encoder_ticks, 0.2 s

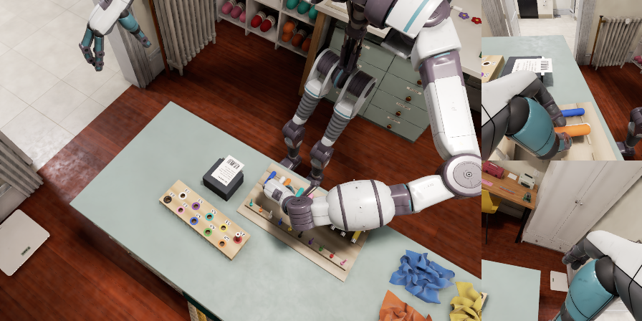R joints 95 46 -49 97 57 -104 47, 749 -291 588, 0 0 -100, 98 -20 0, 119, tips 21 -13 152, 30 130 154, 6 130 155. L joints 76 52 -90 93 120 -62 -39, 533 172 87, -52 -8 -85, -27 96 8, 2, tips 22 -42 153, 24 -75 154, 9 -54 84. Torso joints 550. Base. Camera 1027 415 1242, -35 -33 -87, -70 72 1
3129,2569,1485,3149,2698,867,2577,119,21,-13,152,30,130,154,6,130,155,2914,2640,1021,3105,3409,1347,1610,2,22,-42,153,24,-75,154,9,-54,84,550,0,0,2048

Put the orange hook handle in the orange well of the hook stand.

3129,2569,1485,3149,2698,867,2578,119,21,-13,152,30,130,154,6,130,155,2986,2646,985,3166,3279,1411,1785,1,23,-47,152,24,-71,153,9,-54,83,550,0,0,2048
